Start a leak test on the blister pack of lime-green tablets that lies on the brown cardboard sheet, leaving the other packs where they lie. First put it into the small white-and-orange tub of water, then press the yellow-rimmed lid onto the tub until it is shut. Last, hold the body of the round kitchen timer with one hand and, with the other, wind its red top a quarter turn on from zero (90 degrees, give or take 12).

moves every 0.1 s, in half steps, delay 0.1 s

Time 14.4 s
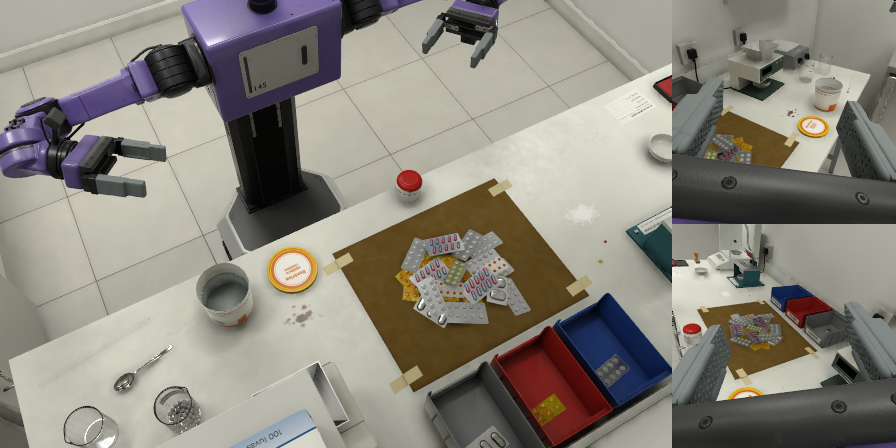C560 R420696386599507489492465407094e336743452 L550705462448507415416514552094e572746579

hold
R502498499
R508494497499498498500
R520488495499498496500
R537478489498496494500
R555470483495494491500
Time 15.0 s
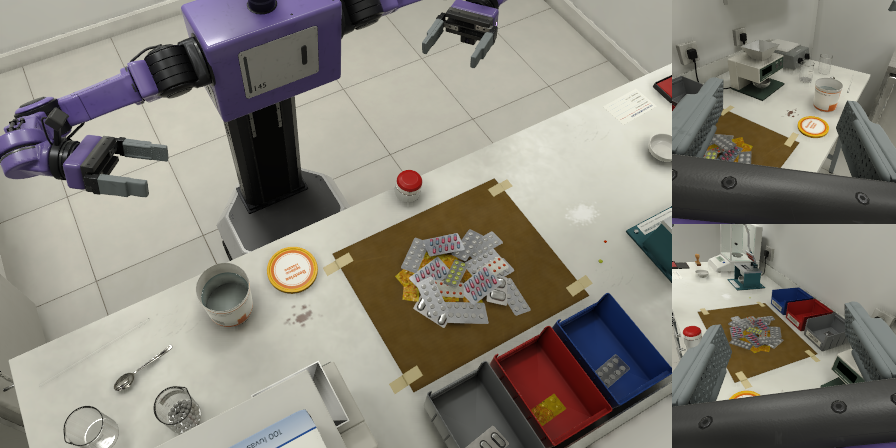C560 R422694385599506490493465407094e337741450 L549705462448507415416514552094e572746579

R572462477496494489500
R591458470495494487500
R609456462497496484500
R630460454496498482500
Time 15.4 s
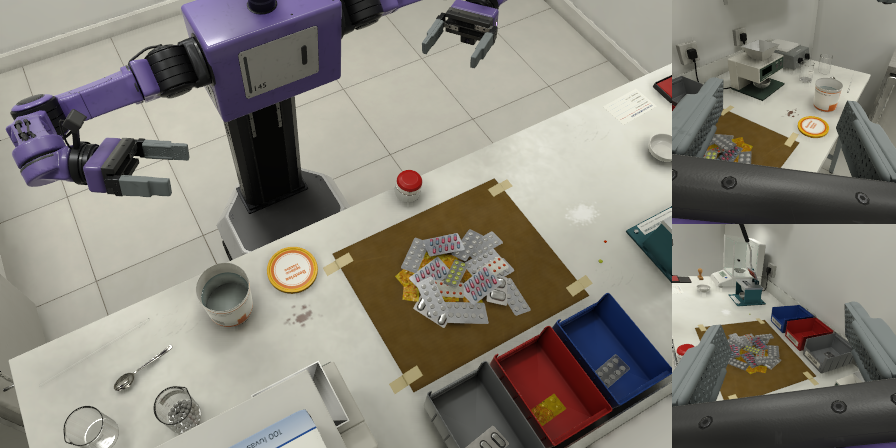C560 R436688380600499494494463407094e341731444 L549705462448507415416514552094e572746579

R648468446498502482500
R667482439498508484500
R684502433502512487500
R699524432505518490500
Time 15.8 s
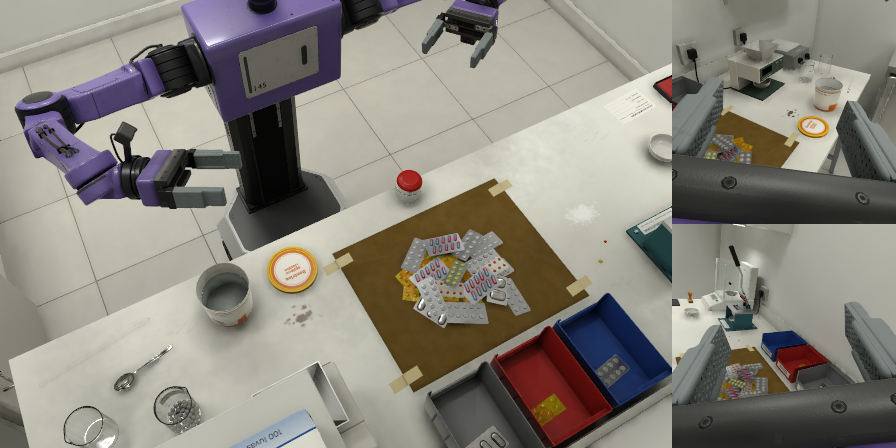C560 R462683371599489492489462408094e355719433 L549705462448507415416514552094e572746579

R712550434507522495500e634460430
R720580440507526502500e647470436
R723612452508528510500e659482444
R722642469509530518500e664498455
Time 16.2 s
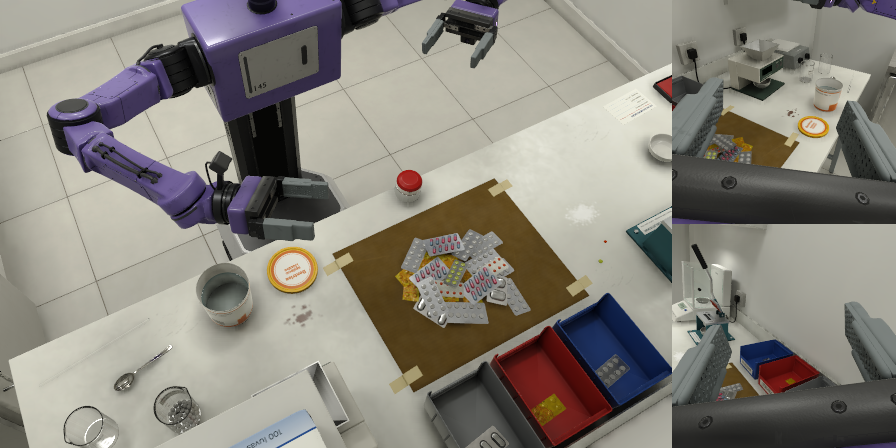C560 R498694360597489480478466409094e378713422 L550705462448507415416514552094e572746579

R715668490511530526500e666512467
R703690511512530534500
R685702532516530539500e663536494
R661704549523530541500e654546505
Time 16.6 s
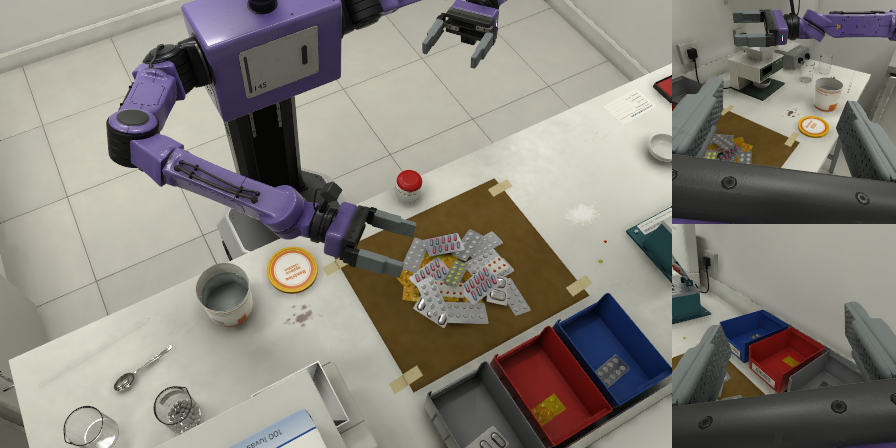C560 R532723360593507464468467411094e406716417 L550705462448507415416514552094e572746579

R629696561531532540500e636552514
R598678567539530539500e615556519
R568660574542528536500e595550522
R547642581544524535500e576546524
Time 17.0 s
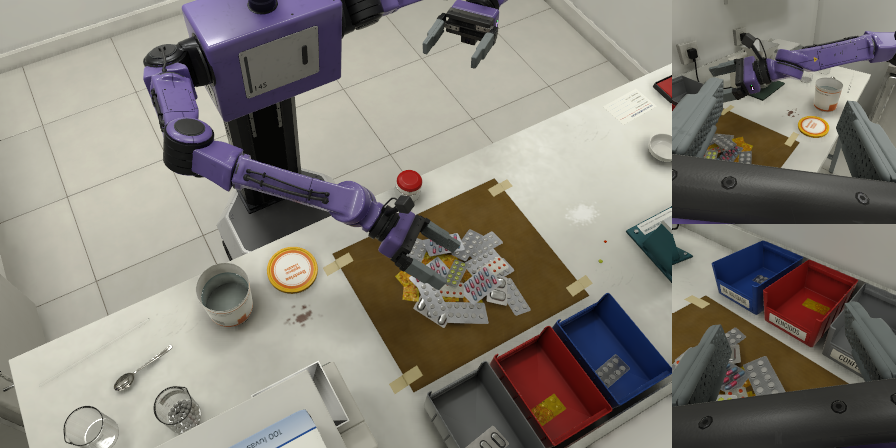C560 R551753370582535454459477412094e427724420 L550705462448507415416514552094e572746579

R532626584541520532500e566538524
R522606581538514529500e554534521
R516588575532510525500e541528520
R509564561526506520500e533520516
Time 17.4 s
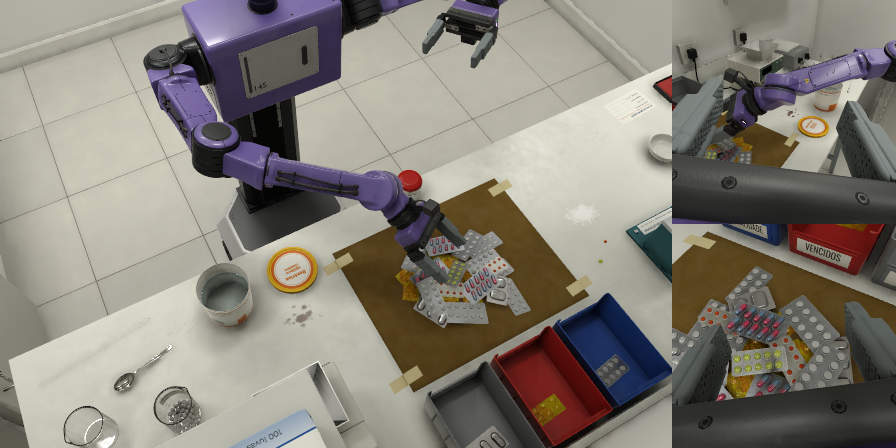C560 R556772383569558457454489412094e436730423 L550705462448507415416514552094e572746579

R505546545518502515500
R502524525
hold
hold
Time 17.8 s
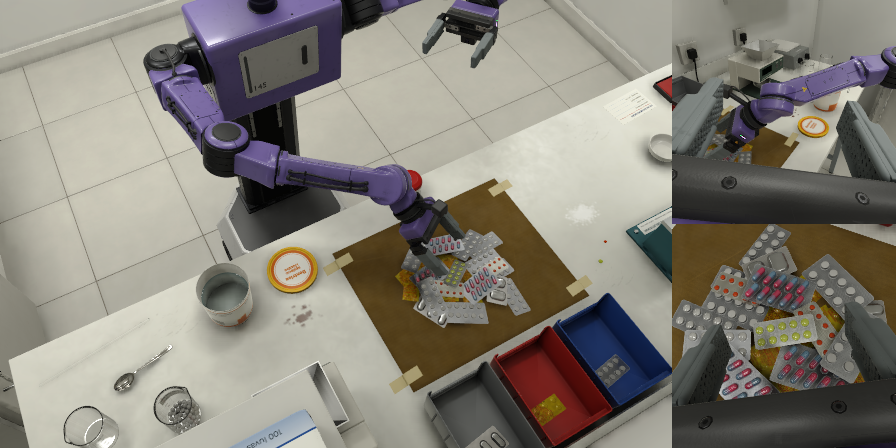C560 R557778389565565461454493412094e439732425 L550705462448507415416514552094e572746579

R498500501
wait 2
R507516495500500500497
R516536492500500500496
R523556488
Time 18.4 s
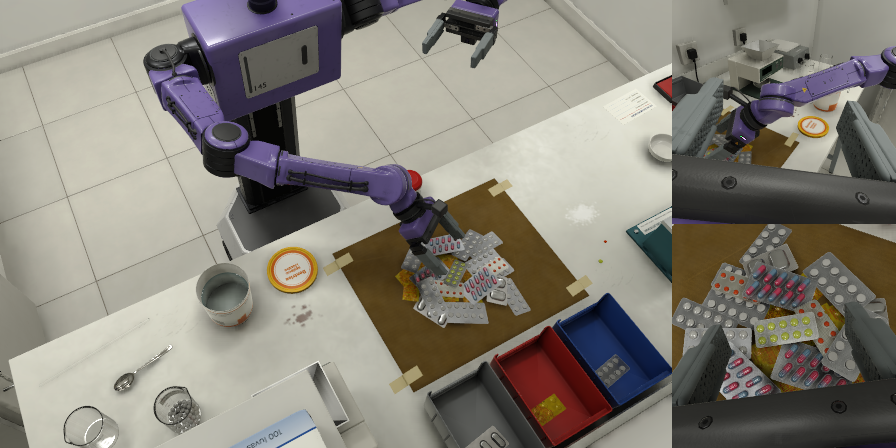C560 R557779389565565461454493412090e440734426 L549705462448507415416514552094e572746579

R527564486500500500497
R523562488
R516552492498500501497
R509540495
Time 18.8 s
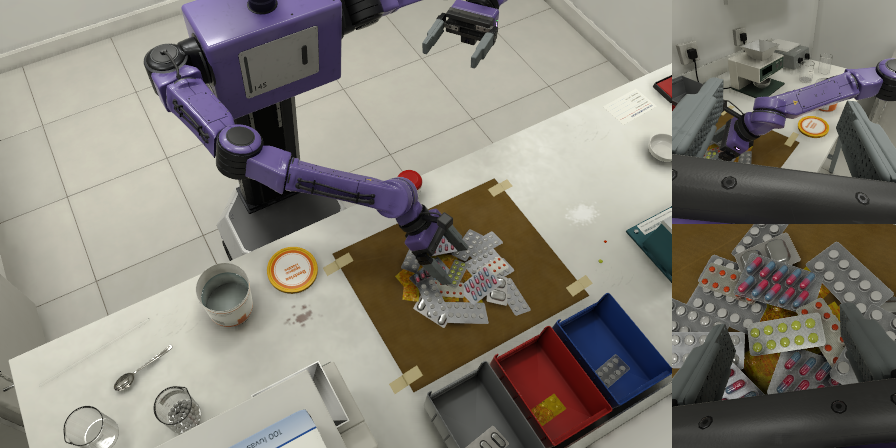C560 R562789387565566461454493412084e446741430 L550705462448507415416514552094e572746579

R504528499
R499518498
hold
hold
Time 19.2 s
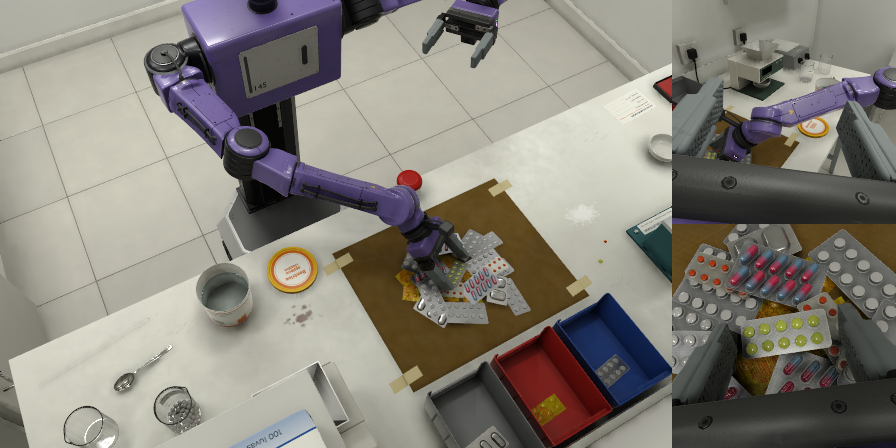C560 R562794386565565461454492412084e447743431 L550705462448507415416514552094e572746579

R500500500500500500497
R500500500500500500496
R500500500500500500497
hold
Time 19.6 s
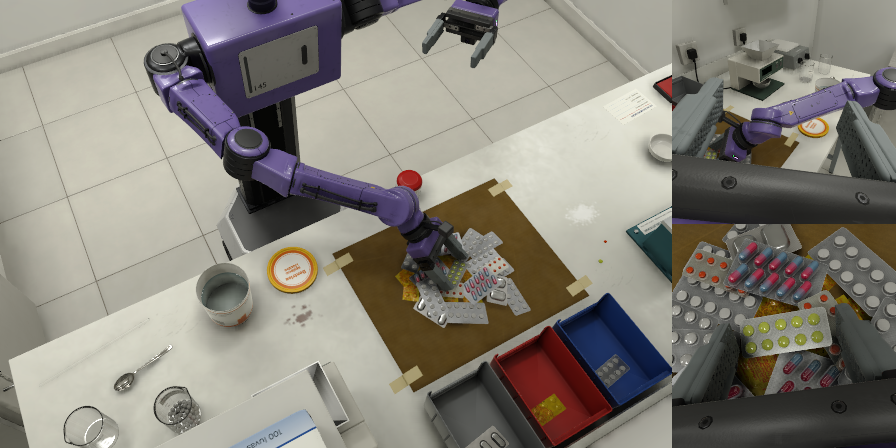C560 R562794386565565461454492412078e447743431 L550705462448507415416514552094e572746579

R500500500500500500497
hold
R500500500500500500497
hold
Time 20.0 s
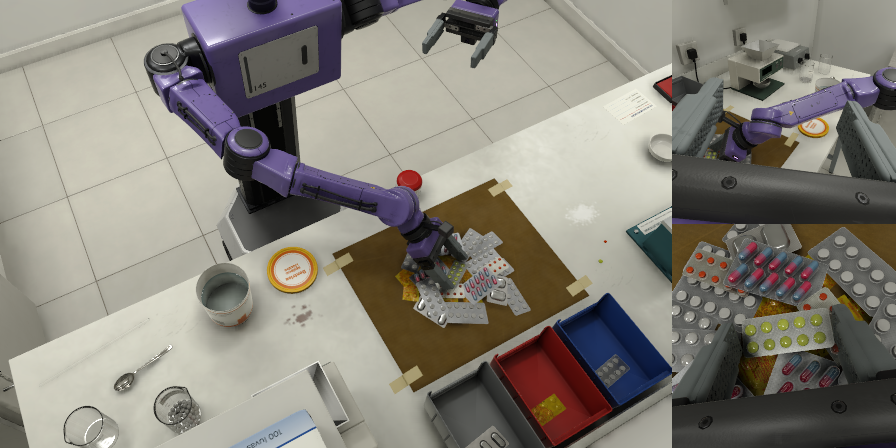C560 R562794386565565461454492412075e447743431 L550705462448507415416514552094e572746579

hold
hold
hold
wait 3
R500484500
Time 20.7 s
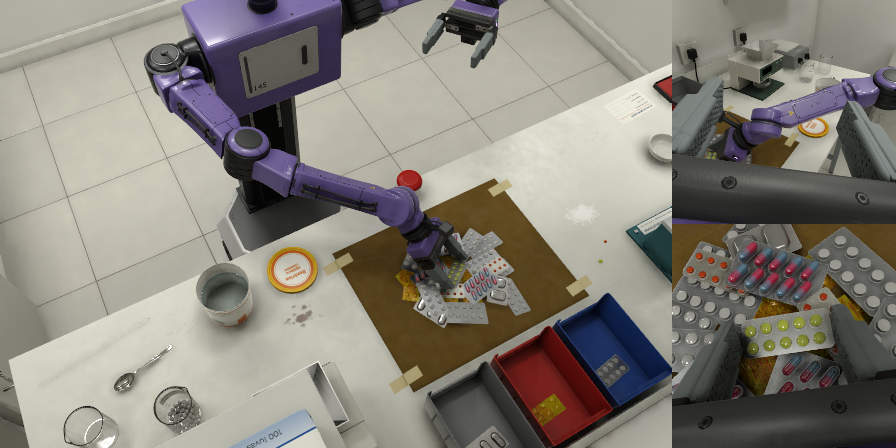C560 R562794386565565461454492412075e447743431 L550705462448507415416514552094e572746579

R498464501
R498432501
R489410500
R462402494502504499500
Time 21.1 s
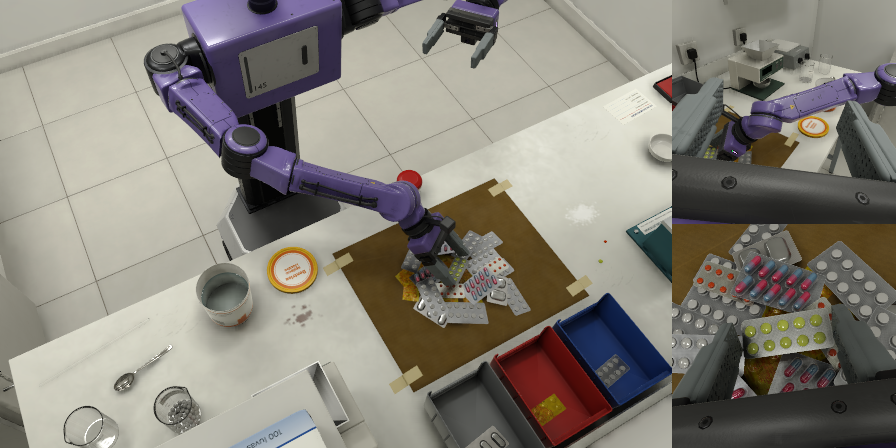C560 R562785386565565460454492412075e446738429 L550705462448507415416514552094e572746579

R430406488503506501500
R398422481503508501500
R378436477503510501500
R367446477504512501500
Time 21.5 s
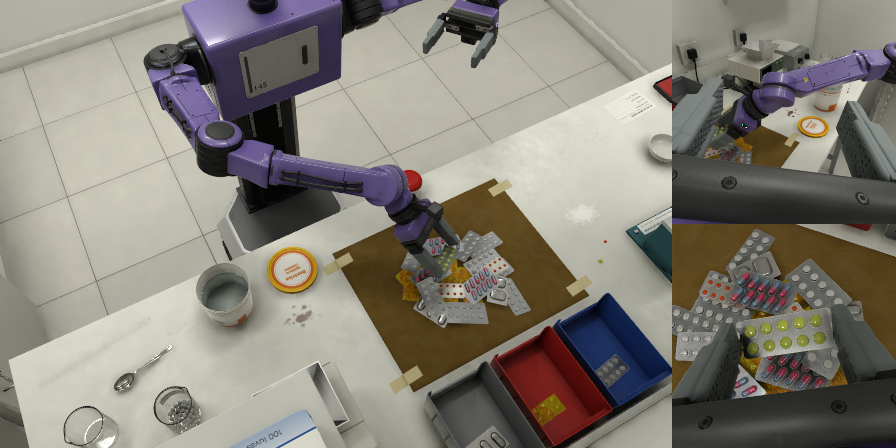C560 R548771384563566458450493414075e431727421 L550705462448507415416514552094e572746579

R363450478504512501500
R361456479504512501500
R359462478504512501500
R359468478504512501500
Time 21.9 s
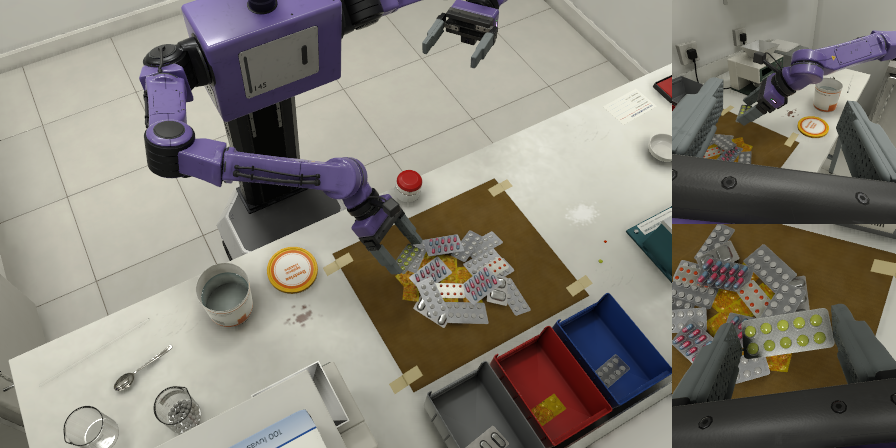C560 R526763380560566455444495417075e409720416 L550705462448507415416514552094e572746579

R356474476504512501500
R356480476504512501500
R356486476504512501500
R356490476503512501500
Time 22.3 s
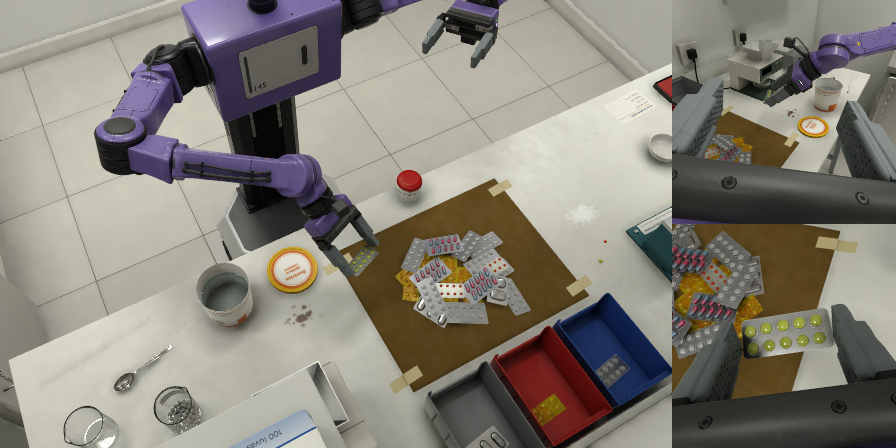C560 R499759376557567452438497422075e388718417 L550705462448507415416514552094e572746579

R353494475503512501500
R353498475504512501500
R353500475504512501500
R353502475504512501500
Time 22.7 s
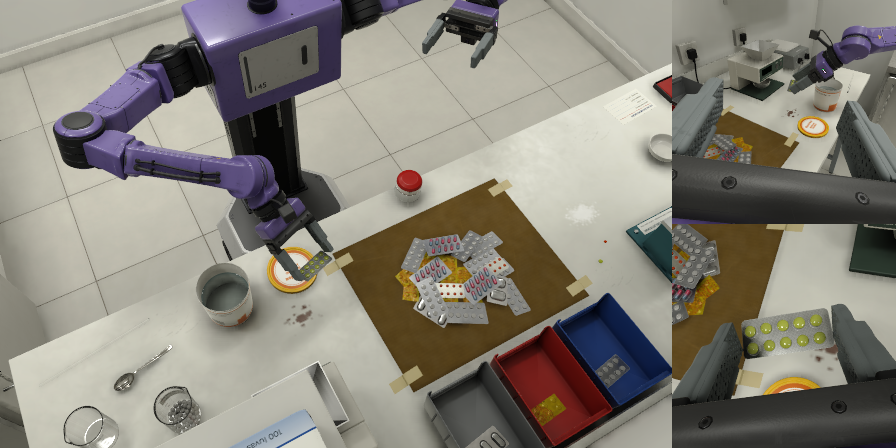C560 R478758372554568450434498425075e368721423 L550705462448507415416514553094e572746579

R354504477504512501500
R354504477504512501500
R356506476504512501500
R365504477503510501500
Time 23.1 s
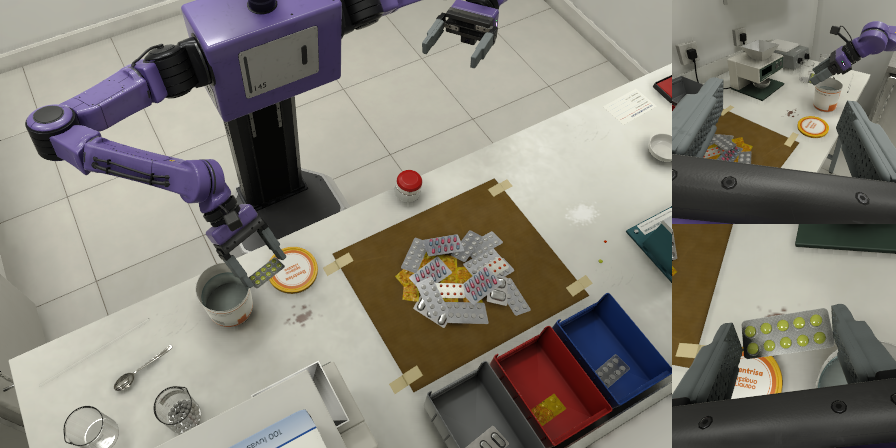C560 R454758368551568448429500430075e351728433 L550705462448507415416514552094e572746579

R381504480503510501500
R419504486
R457504492503504501500
hold
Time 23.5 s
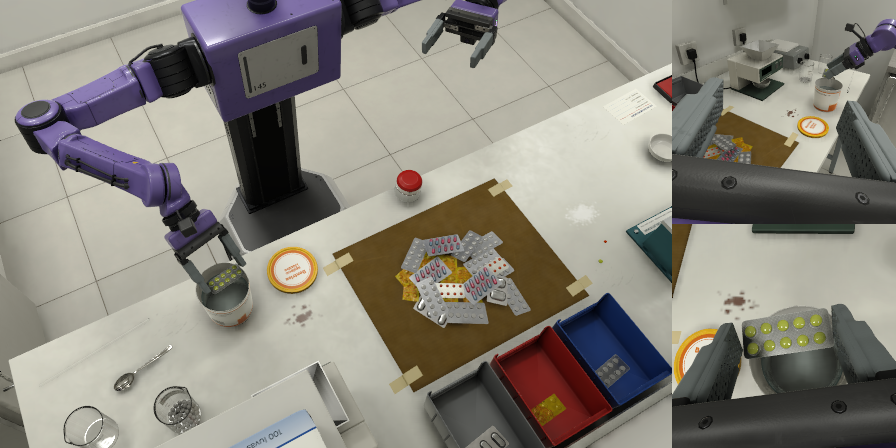C560 R439759366549569446426500433072e343734441 L549705462448507415416514552094e572746579

R497500499501502502497
hold
R498500501500500500500
R498500501500500500497
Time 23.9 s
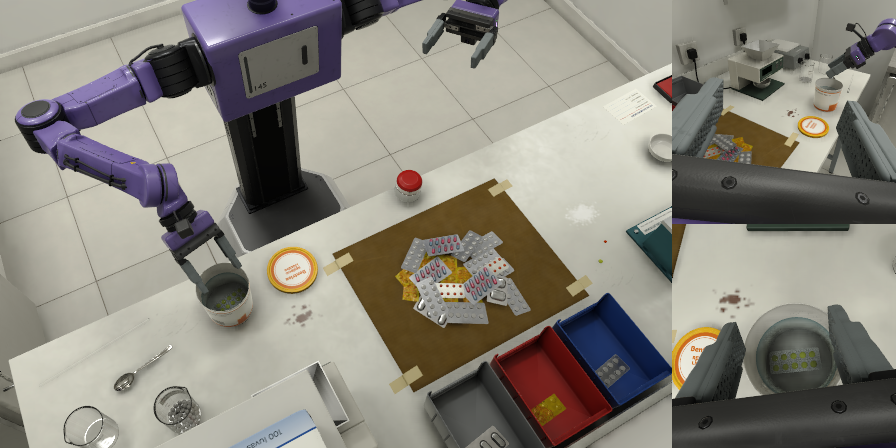C560 R438759366548570446425500433069e343734441 L550705462448507415416514552094e572746579

hold
R500500500500500500497
hold
R500500500500500500497
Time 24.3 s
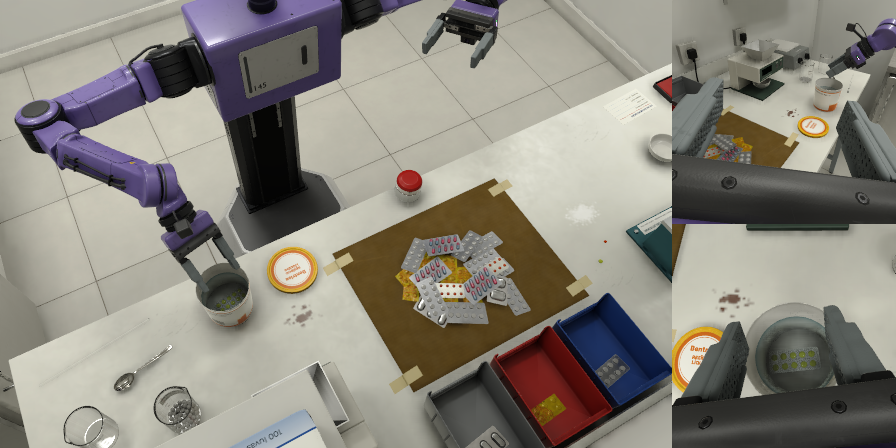C560 R438759366548570446426500433063e343734441 L550705462448507415416514552094e572746579

hold
R500500500500500500497
R500500500
R500500500500500500497
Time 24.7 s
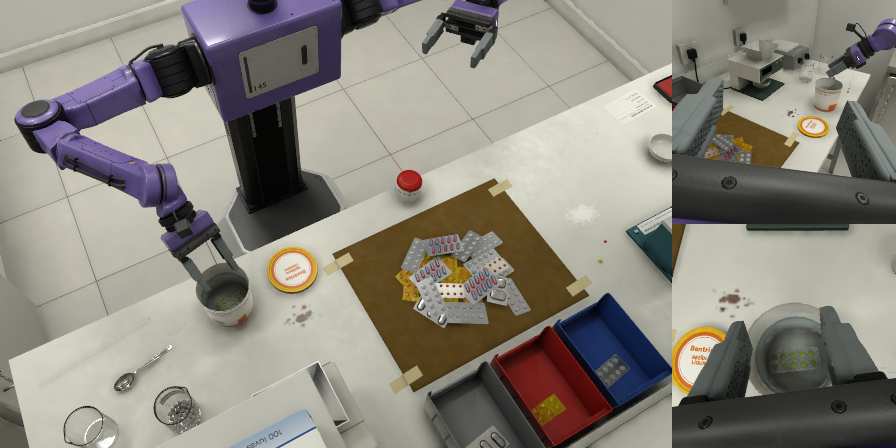C560 R438759366548570446425500433057e343734441 L550705462448507415416514552094e572746579

hold
R500500500500500500497
hold
R500500500500500500497
